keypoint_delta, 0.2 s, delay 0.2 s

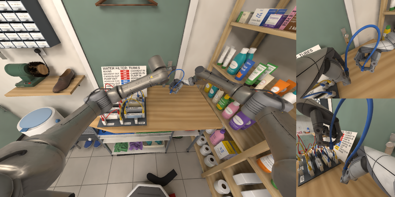R 182 496 604, -56 79 -25, -59 -16 79, 0, tips 18 39 122, 19 63 123, 7 48 68, -11 46 60. L 114 423 590, 26 97 -4, -2 -4 -100, 1, tips 18 -39 122, 19 -63 124, 7 -49 68, -11 -47 60. Base. Head 3 43. Camera 1533, 0 69 72, 100 0 0

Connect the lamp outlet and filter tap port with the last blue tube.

R400423482524513498528517490t503526487i505476484m500500499r500501500 L398462414525493535516492525t504473486i505524486m500501500r500500500 B500500500
